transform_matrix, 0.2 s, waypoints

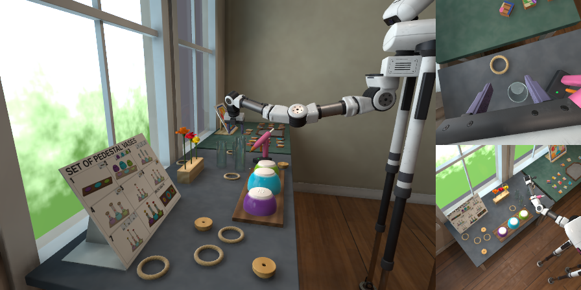R 939 -5 942, 8 -42 -90, -99 -17 0, 69. Base. Camera 362 1377 1255, 44 -86 -26, -89 -45 0
matrix: 0.153 -0.985 0.075 0.939 -0.892 -0.170 -0.420 -0.005 0.426 -0.003 -0.905 0.942; gripper: 0.069
base: 0.000 0.000 0.000

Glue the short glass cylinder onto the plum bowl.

matrix: 0.153 -0.985 0.076 0.935 -0.892 -0.170 -0.420 0.001 0.426 -0.003 -0.905 0.936; gripper: 0.085
